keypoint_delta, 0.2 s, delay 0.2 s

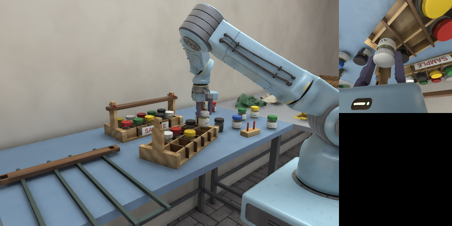R 125 266 977, 0 100 0, -89 0 -45, 44. Base. Camera 383, 0 26 97, 100 0 0

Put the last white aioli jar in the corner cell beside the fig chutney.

R501511501490500495507500504
